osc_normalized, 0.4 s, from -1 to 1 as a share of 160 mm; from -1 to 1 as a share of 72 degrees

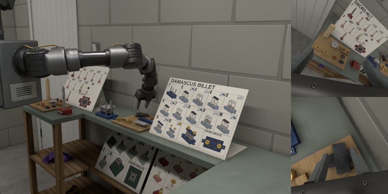R 672 -345 888, 24 43 -87, 89 -46 1, 47. L 351 426 1175, 73 -23 -64, 2 -93 36, 110. Base. Camera -618 -1226 1306, 81 54 -23, 56 -83 1

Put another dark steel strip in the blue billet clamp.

[-0.008, 0.002, -0.065, 0.004, -0.006, -0.007, 0.14, 0.000, 0.000, 0.000, 0.000, 0.000, 0.000, -1.00, 0.000, 0.000, 0.000]
